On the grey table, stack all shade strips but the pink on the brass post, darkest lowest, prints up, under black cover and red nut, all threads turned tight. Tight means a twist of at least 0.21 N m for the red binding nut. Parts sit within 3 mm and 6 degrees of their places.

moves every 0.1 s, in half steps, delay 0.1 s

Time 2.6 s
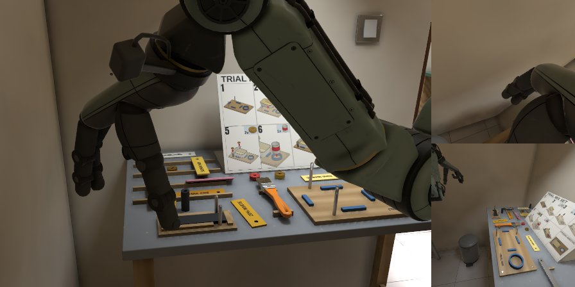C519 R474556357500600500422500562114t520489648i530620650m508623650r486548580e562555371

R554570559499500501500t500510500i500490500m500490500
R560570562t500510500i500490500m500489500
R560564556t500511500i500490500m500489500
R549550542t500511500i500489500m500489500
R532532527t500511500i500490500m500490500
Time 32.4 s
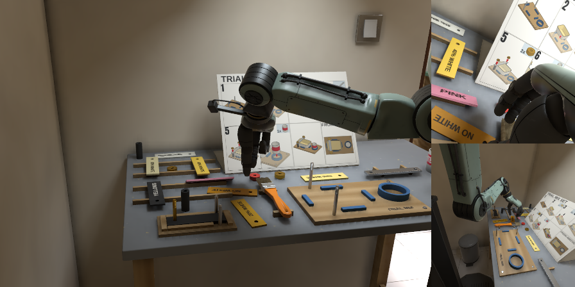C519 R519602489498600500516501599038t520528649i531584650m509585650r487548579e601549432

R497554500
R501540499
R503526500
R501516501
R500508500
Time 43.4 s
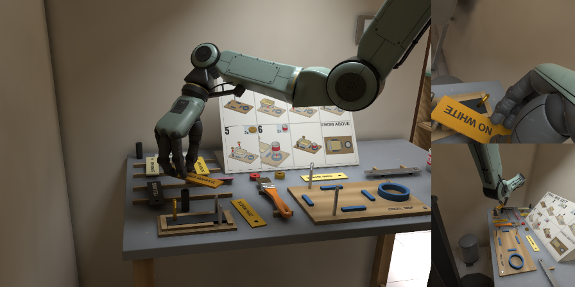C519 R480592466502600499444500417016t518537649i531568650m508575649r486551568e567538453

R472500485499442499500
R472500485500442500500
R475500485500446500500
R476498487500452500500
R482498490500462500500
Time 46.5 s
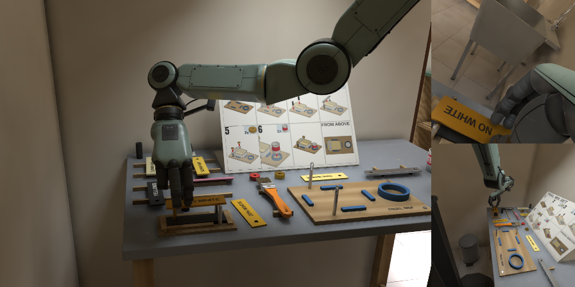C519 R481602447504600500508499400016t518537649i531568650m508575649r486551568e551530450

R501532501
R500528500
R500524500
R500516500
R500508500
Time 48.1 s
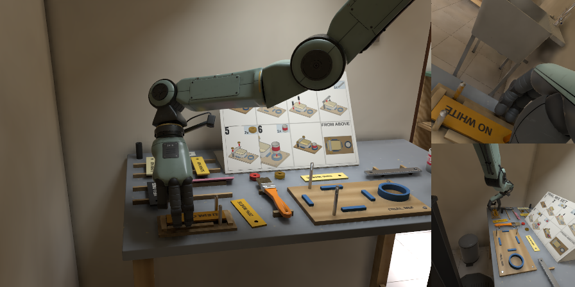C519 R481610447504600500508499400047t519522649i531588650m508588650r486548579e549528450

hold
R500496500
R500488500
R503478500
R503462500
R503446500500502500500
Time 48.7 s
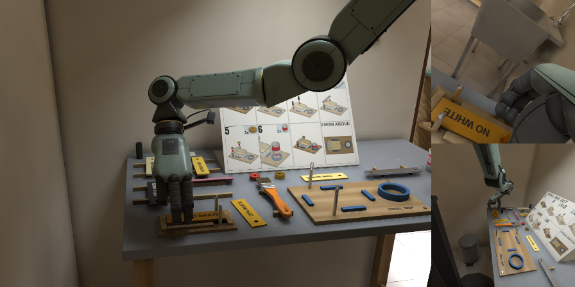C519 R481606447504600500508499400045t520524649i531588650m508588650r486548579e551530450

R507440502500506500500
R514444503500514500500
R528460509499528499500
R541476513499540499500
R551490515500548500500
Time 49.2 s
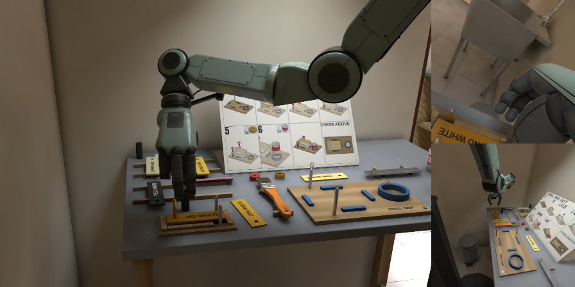C519 R484593448503600500496500400045t519524649i531588650m508588650r486548579e559535449

R558500517501554499500
R559504515500556500500
R558504517500556500500
R558502517500556500500
R558502517501556499500
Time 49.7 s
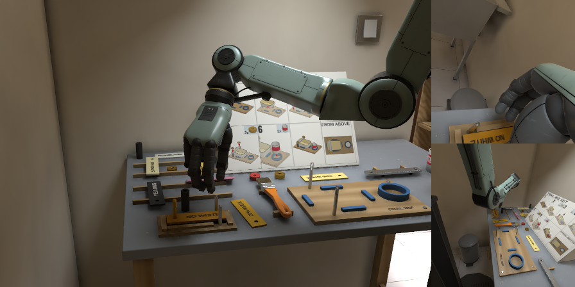C519 R501592453502600498444500417045t519524649i531588650m508588650r486548579e590547440

R558504517501556499500
R558504517501556499500
R553502515503550500500
R544502514503542500500
R531502509500530500500
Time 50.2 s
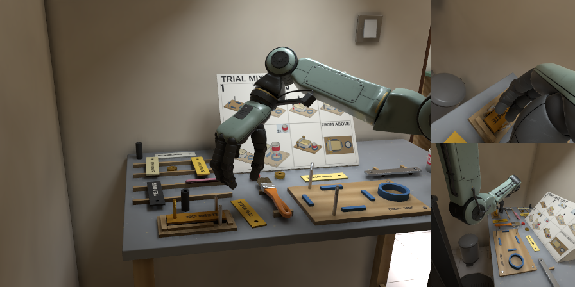C519 R515592457502600498412500452045t519524649i531588650m508588650r486548579e608549430

R518502505500518500500
R508502503
hold
hold
R504520490
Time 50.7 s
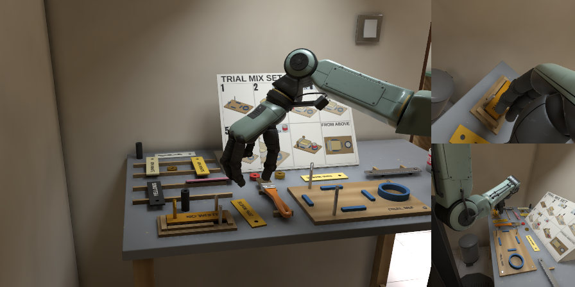C519 R520593458501600498406500466045t519524649i531588650m508588650r486548579e615549425

R507540482
R507552479
R506558483
R503560492500500500500
R501554499
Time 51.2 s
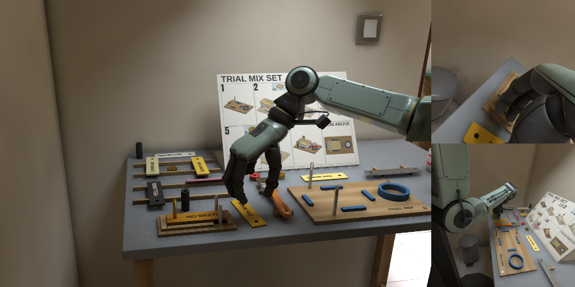C519 R521605454502600498406501466045t519524649i531588650m508588650r486548579e618548423

R500540500
R500528500
R500516500
R500506500
hold
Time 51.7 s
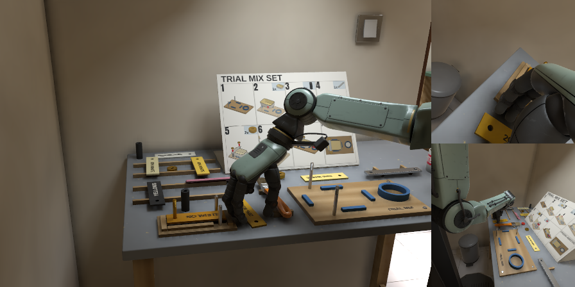C519 R521614454502600498406501466045t519524649i531588650m508588650r486548579e618548423

hold
Rt500503500i500497500m500496500
Rt500505500i500495500m500495500
Rm500495500
Rt500504500i500495500m500495500
Rt500503500i500495500m500495500
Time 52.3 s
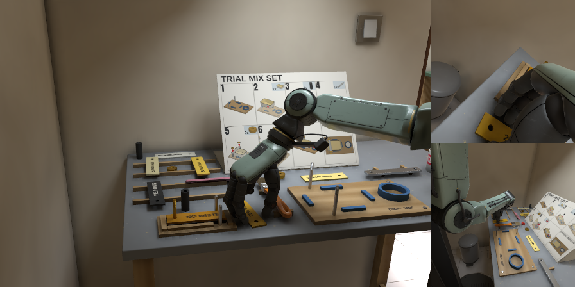C519 R521614454502600498406501466035t520529649i531583650m508582650r486548579e618548423

Rt500504500i500495500m500495500
Rt500504500i500495500m500495500
Rt500504500i500495500m500499500
Rt500504500i500495500m500501500
Rt500504500i500495500
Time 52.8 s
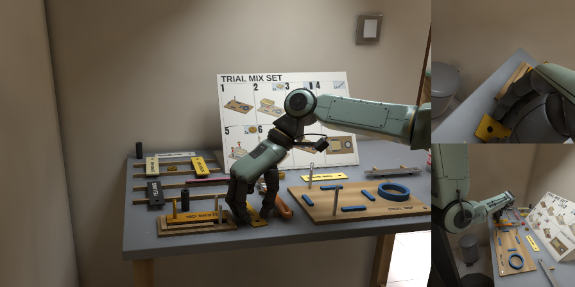C519 R521614454502600498406501466023t520534649i531575650m508577650r486548579e618548423

R500502500t500504500i500495500
Rt500505500i500495500
Rt500505500i500494500
Rt500501500i499498500m500499500
Rt500505498i499497498m500497499r500500499
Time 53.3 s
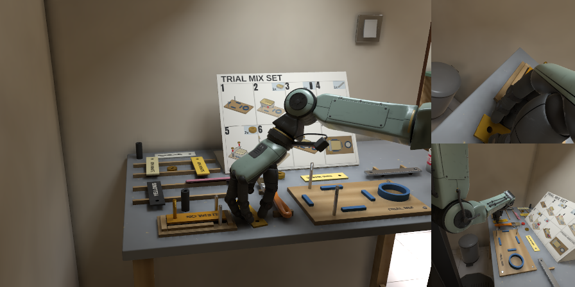C519 R521614454501600498406500466018t520538649i531570651m508578650r486548579e618548423

Rt501510497i498495498m500495498r500500496
Rt501512497i499494498m500495498
Ri499494498r500500496
R501500501t502511497r500500497
R501496501r500500497
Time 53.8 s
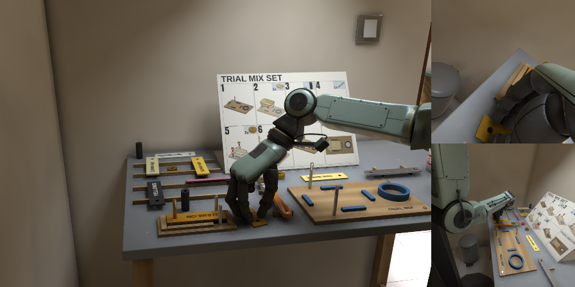C519 R521614454501600497406501466016t518538649i531570650m509576649r486548575e618548423

R500484500r500501497
R500470500
R500454500r500501497
R500440500
R496434499500504500500r500501497
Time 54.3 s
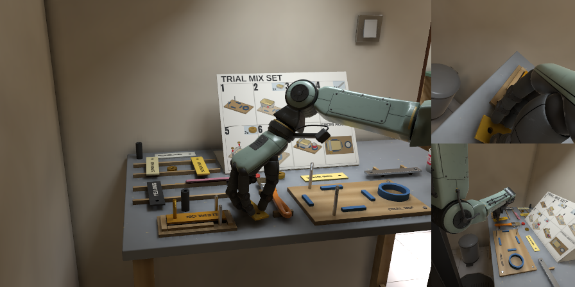C519 R521607454501600498406501466016t518538649i531570650m509576650r486549571e618548423

R492436497500510500500
R487448496499520499500
R479466495499532499500r500502499
R472482494500542500500
R468494492501546501500
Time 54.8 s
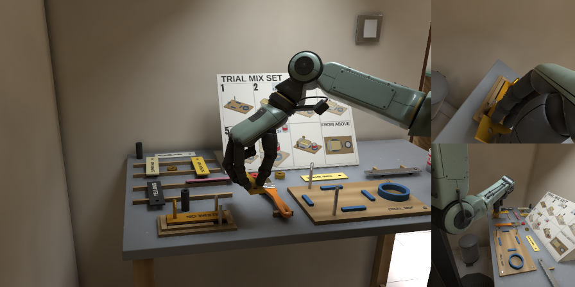C519 R518593453502600497402501481016t518538649i531570650m509576650r486551568e620548423

R466500491501548501500
R468502492500548500500
R468504492501548501500
R468502492501548501500
R469502491501548501500
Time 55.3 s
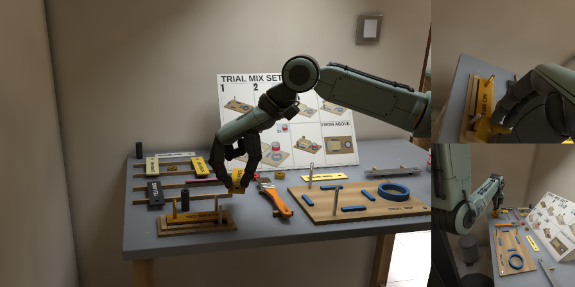C519 R508592451500600497405501531016t518538649i531570650m509576650r486552567e620548427

R466502491501550501500
R466502491500552500500
R463502491499552501500
R461502491501554501500
R462502489500556500500
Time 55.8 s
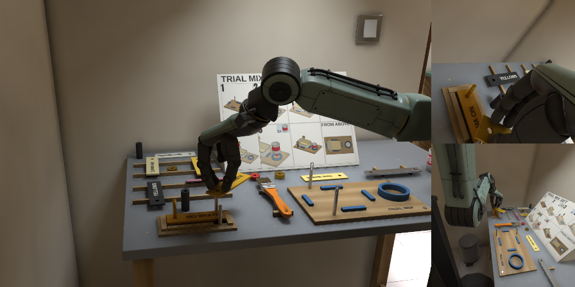C519 R499593449498600498431500572016t518538649i531570650m509576650r486552567e607549430

R462502489500556500500
R465502492500552500500
R468500492500546500500
R475500494501536499500
R485500495501524499500
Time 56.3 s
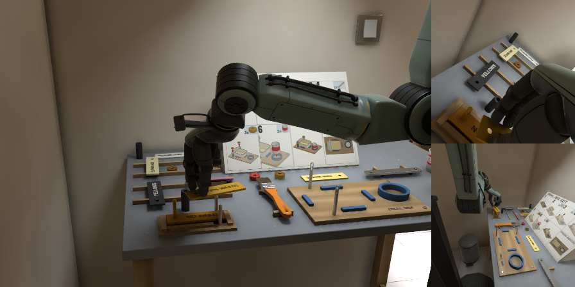C519 R490593447497600499470500595016t518538649i531570650m509576650r486552567e590548429

R493500498500512500500
hold
hold
R500500500499500499500
hold
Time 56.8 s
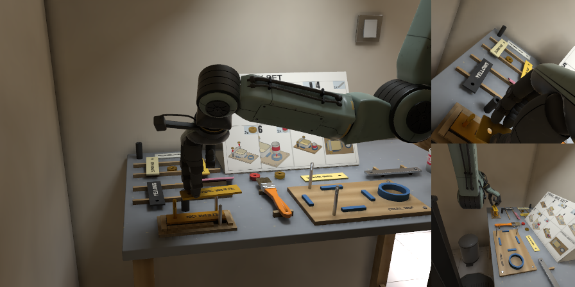C519 R488593446497600500481500598016t518538649i531570650m509576650r486552567e584546428

hold
R484502504500504500500
R469504505501508499500
R463506508501510499500
R466510508501510499500
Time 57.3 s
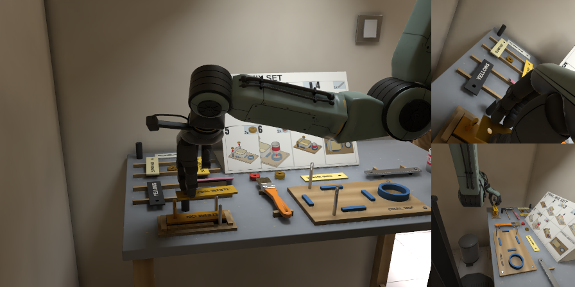C519 R484594447498600500484500599016t518538649i531570650m509576650r486552567e579545427

R479512504
R493512501500502500500
R500510500
R500508500
R500508500
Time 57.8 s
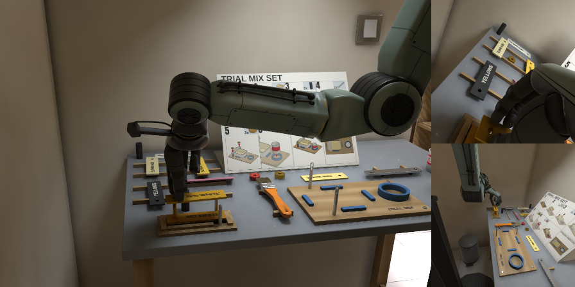C519 R479597448499600501489499599016t518538649i531570650m509576650r486552567e573543427

R500510500
hold
hold
R503504500
R503498500
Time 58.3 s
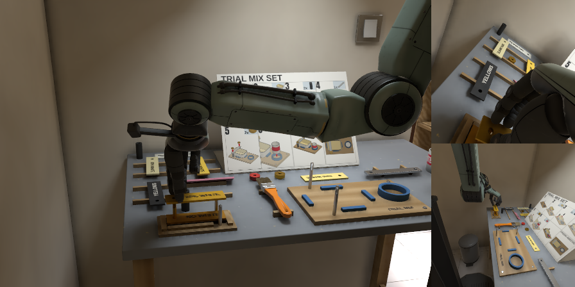C519 R479597448498600501489499599016t517538649i531569650m509576650r486552567e573543427

R501496499
R500494500
R500494500
hold
hold
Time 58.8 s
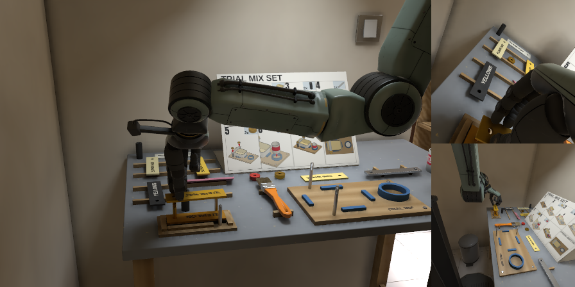C519 R479596448499600501489499599016t518538649i531570650m509576650r486552567e573543427

hold
R503494500
R506488500
R514486497499496501500
R523488495499494501500
R530494493499492501500
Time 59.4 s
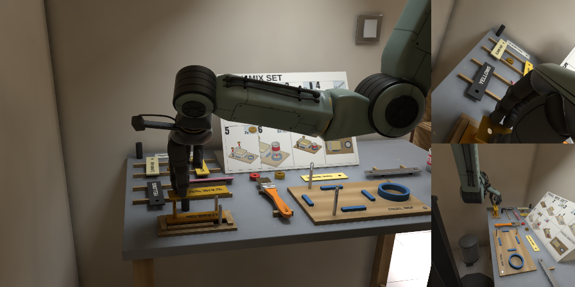C519 R482594447498600500487500599016t518538649i531570650m509576650r486552567e577544427

R531498495499492501500
R524498496499494501500
R516500496500496500500
hold
R501500499500498500500
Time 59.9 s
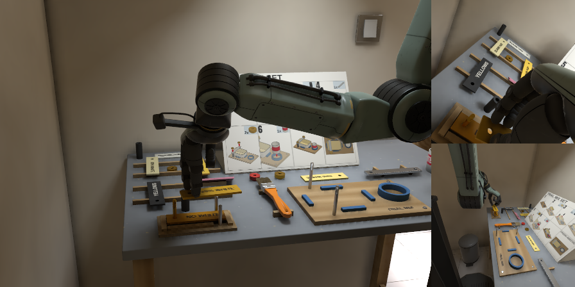C519 R488593446497600499482500598016t518538649i531570650m509576650r486552567e584546428

hold
hold
R499500501500502500500
R497502503
R494502503
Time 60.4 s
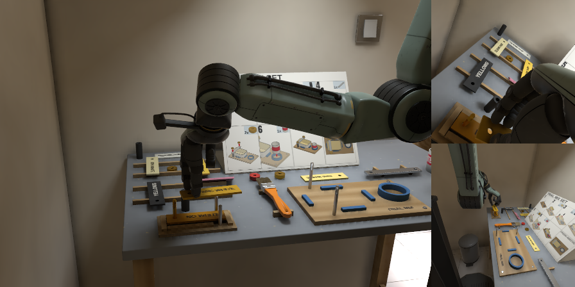C519 R487593446497600499482500598016t518538649i531570650m509576650r486552567e584546428

R493502501499502501500
R496502501500502503500
R496502501
R496502501500502500500
R494502503499502501500
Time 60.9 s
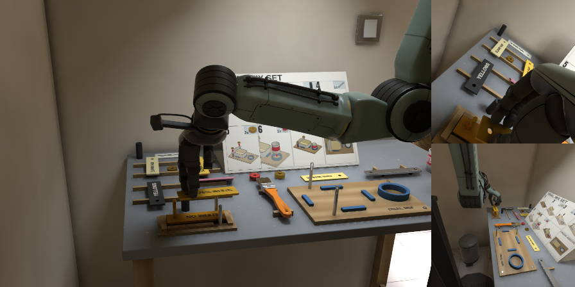C519 R486594447496600499483500599016t518538649i531570650m509576650r486552567e582546428

R494502503
R496502501501502501500
R496502501
R494502503499502501500
R494502503499502501500
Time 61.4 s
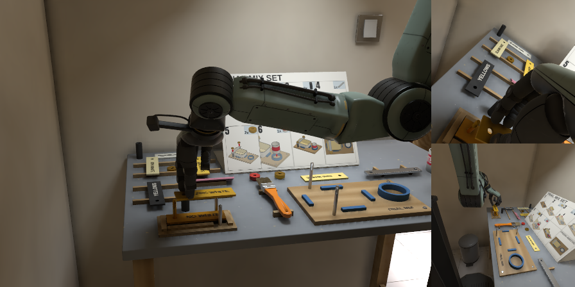C519 R484595447495600499485500599016t518538649i531570650m509576650r486552567e582546428

R494502503
R494502503500502500500
R494502503
R496502501500502503500
R496502501500502503500
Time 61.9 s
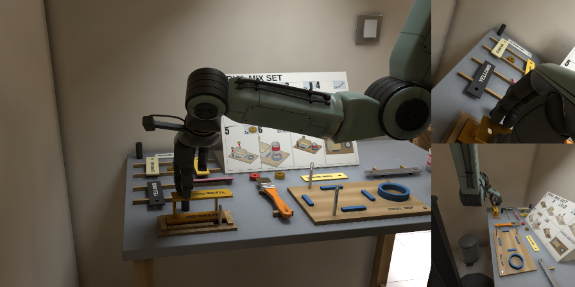C519 R483595448494600498486501599016t518538649i531570650m509576650r486552567e580545428

R496502501
R494502503499502501500
R494502503
R494502503500502500500
R496502501501502501500
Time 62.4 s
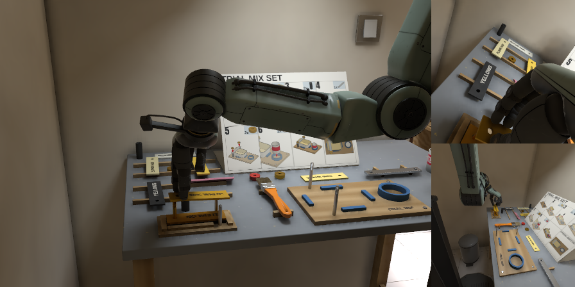C519 R481596449493600498488501599016t518538649i531570650m509576650r486552567e578545428

R496502501
R496502501499502501500
R496504501
R496506501
R499506501
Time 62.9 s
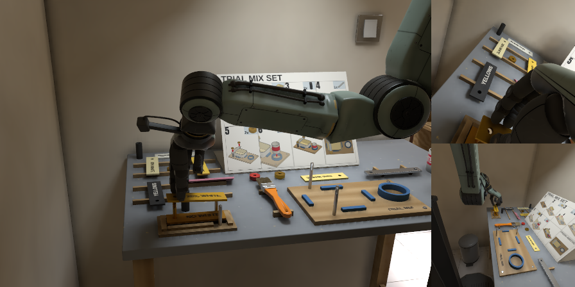C519 R480597449492600498490501599016t518538649i531570650m509576650r486552567e577545428

R500506500
hold
R500502500
hold
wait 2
R500508500
